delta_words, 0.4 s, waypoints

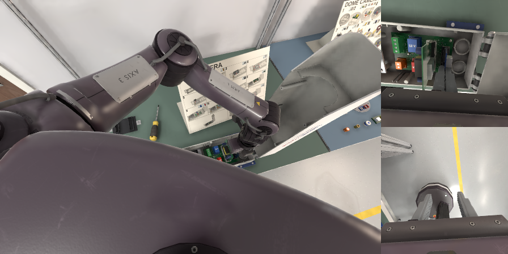R 523 553 -190, 0 100 0, 18 0 -98, 50. L 195 679 194, -1 100 1, 96 0 27, 0. Base. Head 20 66. Camera 1607, 0 91 41, 100 0 0

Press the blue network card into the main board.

R right 0 L right 0 tipaway 0 open 8 B500500500
